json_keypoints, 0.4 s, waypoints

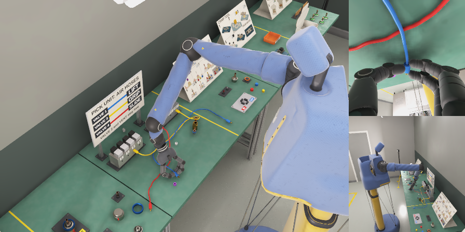R 595 -75 18, -44 17 -88, -64 -75 17, 7, tips 0 -15 158, 15 14 159, -15 15 161. Camera 312 1094 1699, 17 -68 -71, -97 -24 0
{"arm": {"points": [647.4, -95.7, 123.7, 603.3, -65.2, 15.5, 586.1, -85.5, 20.2], "thumb": [0.0, -15.1, 158.3], "index": [15.2, 13.9, 159.0], "middle": [-15.2, 14.9, 160.8]}}

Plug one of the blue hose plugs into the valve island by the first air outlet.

{"arm": {"points": [678.8, -115.7, 158.8, 632.6, -87.2, 51.4, 619.8, -102.2, 54.8], "thumb": [0.0, -3.6, 151.2], "index": [15.2, 5.9, 154.5], "middle": [-15.2, 1.4, 153.3]}}
